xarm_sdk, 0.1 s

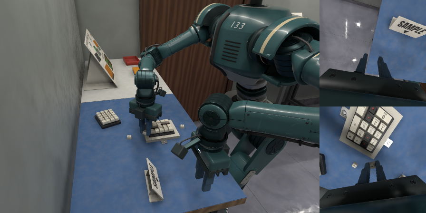R 413 38 58, 1 0 -100, -71 70 0, 17. L 323 343 107, 0 0 -100, 1 -100 0, 30. Base. Camera 536 677 540, -23 -84 -50, -97 25 3
right.set_servo_cartesian([412.9, 38.3, 58.0, -179.8, 0.4, -134.5])
right.set_gripper_position(131)
left.set_servo_cartesian([323.3, 343.1, 107.4, 179.7, -0.2, 0.5])
left.set_gripper_position(232)
base.move(0.0, 0.0, 0.0)

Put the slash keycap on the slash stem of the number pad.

right.set_servo_cartesian([395.6, 11.7, 59.0, -180.0, -0.1, -110.0])
right.set_gripper_position(87)
left.set_servo_cartesian([323.3, 343.0, 107.1, 179.8, -0.1, 0.5])
base.move(0.1, -0.1, 0.0)
